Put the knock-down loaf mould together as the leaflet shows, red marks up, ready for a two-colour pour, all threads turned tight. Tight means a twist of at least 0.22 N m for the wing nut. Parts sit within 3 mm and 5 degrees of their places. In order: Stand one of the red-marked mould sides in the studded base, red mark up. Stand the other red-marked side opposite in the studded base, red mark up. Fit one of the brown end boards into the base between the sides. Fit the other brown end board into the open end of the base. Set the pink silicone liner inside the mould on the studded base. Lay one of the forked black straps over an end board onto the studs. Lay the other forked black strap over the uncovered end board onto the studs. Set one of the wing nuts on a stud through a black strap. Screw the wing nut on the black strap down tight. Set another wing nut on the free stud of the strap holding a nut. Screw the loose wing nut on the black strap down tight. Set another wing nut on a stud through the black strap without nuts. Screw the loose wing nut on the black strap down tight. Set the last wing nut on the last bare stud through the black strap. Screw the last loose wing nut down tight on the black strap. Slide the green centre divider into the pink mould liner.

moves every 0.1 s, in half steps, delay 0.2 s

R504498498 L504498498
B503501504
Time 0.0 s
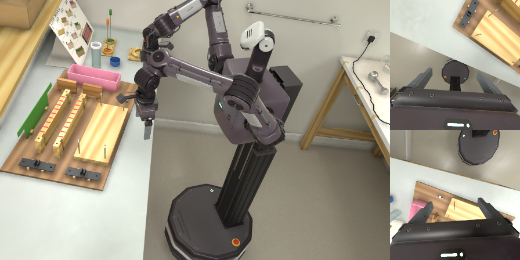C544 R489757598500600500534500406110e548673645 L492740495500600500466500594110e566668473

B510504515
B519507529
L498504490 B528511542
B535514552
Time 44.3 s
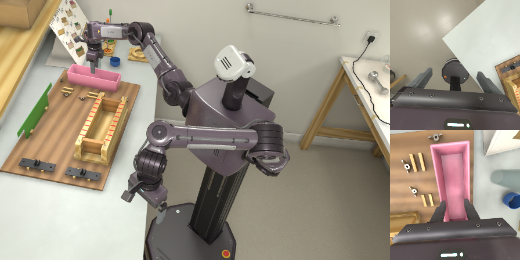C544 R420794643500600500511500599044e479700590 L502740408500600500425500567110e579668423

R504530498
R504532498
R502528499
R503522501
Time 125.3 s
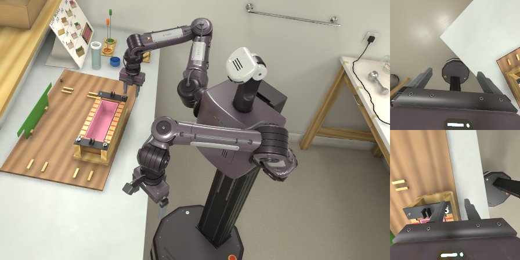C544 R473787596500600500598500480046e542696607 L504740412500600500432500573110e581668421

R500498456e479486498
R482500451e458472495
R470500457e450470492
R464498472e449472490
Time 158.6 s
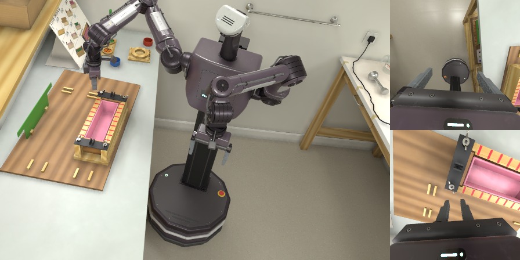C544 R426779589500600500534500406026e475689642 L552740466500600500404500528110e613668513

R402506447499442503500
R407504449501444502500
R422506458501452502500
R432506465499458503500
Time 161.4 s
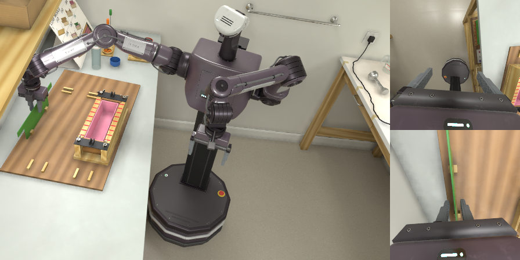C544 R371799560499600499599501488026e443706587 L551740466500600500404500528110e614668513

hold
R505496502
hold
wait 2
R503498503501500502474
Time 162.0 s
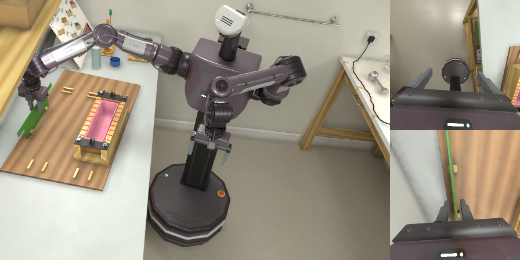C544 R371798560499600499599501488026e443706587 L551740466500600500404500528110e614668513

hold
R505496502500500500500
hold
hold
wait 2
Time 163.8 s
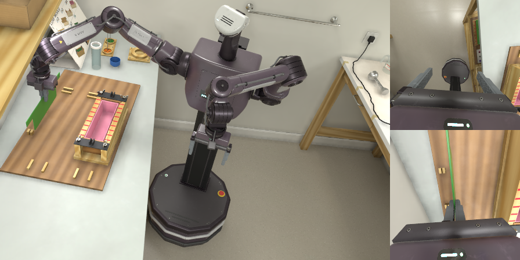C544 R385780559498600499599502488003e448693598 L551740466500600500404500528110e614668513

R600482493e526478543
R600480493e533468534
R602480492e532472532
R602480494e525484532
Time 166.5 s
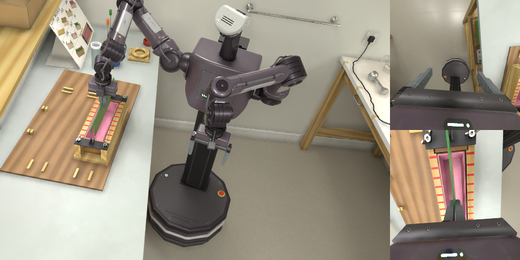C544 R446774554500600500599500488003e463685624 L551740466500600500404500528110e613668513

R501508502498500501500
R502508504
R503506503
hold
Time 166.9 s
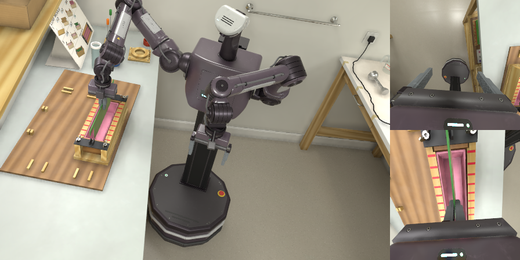C544 R445776553500600500599500488003e462685624 L551740466500600500404500528110e613668513

hold
R503498501
hold
R503510501
R503534501
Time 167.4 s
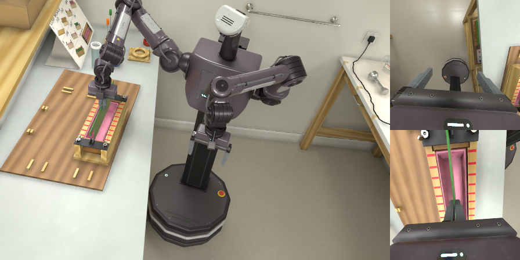C544 R445777553500600499599500489003e461686624 L551740466500600500404500528110e613668513

R503550503
R501552502
R501542502e484512483
R503528503
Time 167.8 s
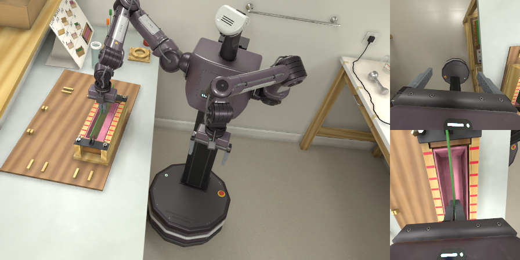C544 R445784553500600500599500488003e459688623 L551740466500600500404500528110e613668513

R503514503
hold
R501498502
hold
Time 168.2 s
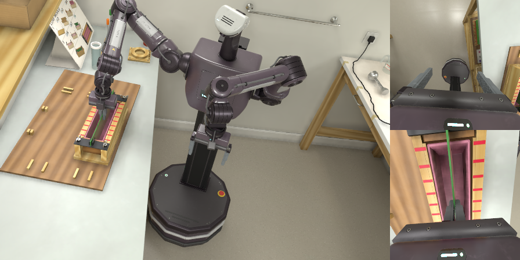C544 R445792553500600499599500489003e457690621 L551740466500600500404500528110e613668513

R503498501
R503498501500500500540
R503498501500500500540
R503498501500500500540
R503498503500500500540
R503498503500500500538
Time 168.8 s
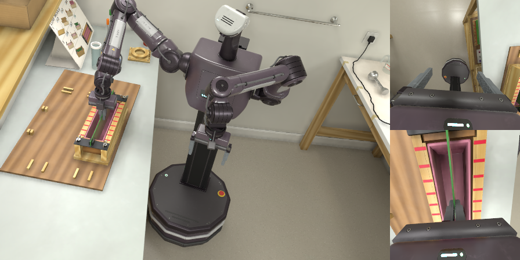C544 R445792553500600499599500489008e457690621 L551740466500600500404500528110e613668513

hold
hold
hold
hold
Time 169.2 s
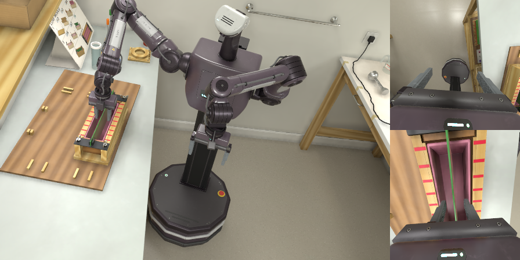C544 R445792553500600499599500489049e457690621 L551740466500600500404500528110e613668513

hold
R503486501
R503464501
R503438503
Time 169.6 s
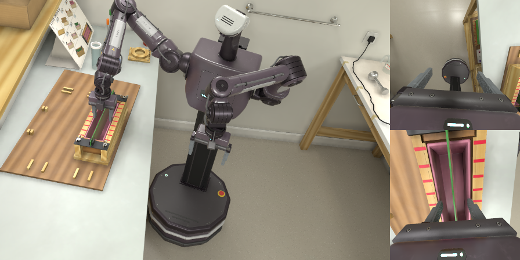C544 R445791553500600499599500489060e457690621 L551740466500600500404500528110e613668513

R503414503
R503402503502500499500
R501400502e539452498
R503414501e547444492
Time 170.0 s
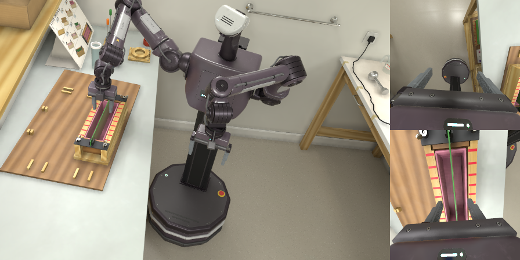C544 R445776554500600499599500489060e461686624 L551740466500600500404500528110e613668513

R504436500e533462492
R503462501
R501490502
hold
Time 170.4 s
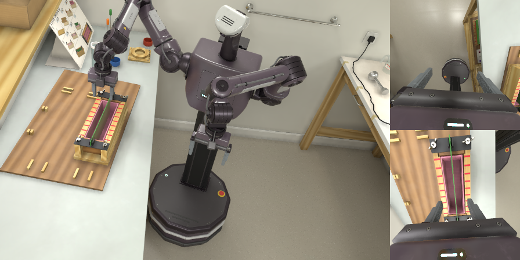C544 R446759553500600500599500489060e470676624 L551740466500600500404500528110e613668513

R501502502
R503500501
hold
hold
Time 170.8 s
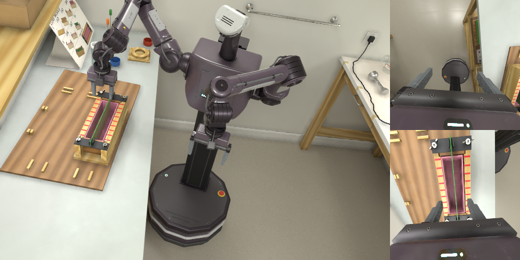C544 R445760554500600500599500488060e470676624 L551740466500600500404500528110e613668513

hold
hold
hold
hold
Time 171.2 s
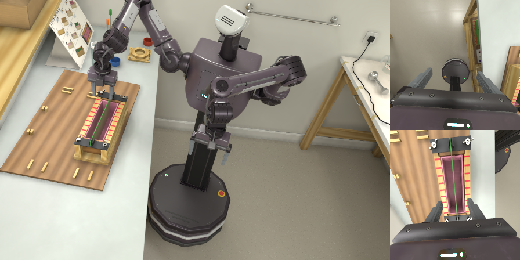C544 R445760553500600500599500489060e470676624 L551740466500600500404500528110e613668513

hold
hold
hold
hold
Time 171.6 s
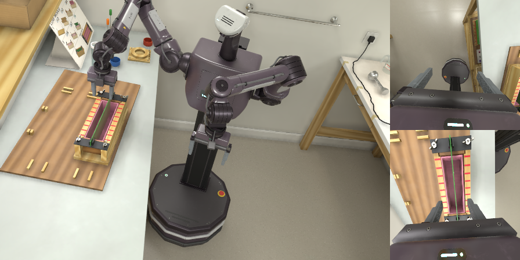C544 R445760553500600500599500489060e470676624 L551740466500600500404500528110e613668513

hold
hold
hold
hold
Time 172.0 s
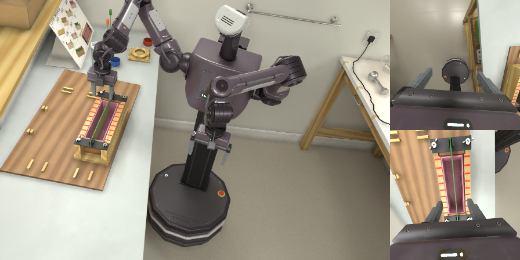C544 R445760553500600500599500489060e470676624 L551740466500600500404500528110e613668513

done
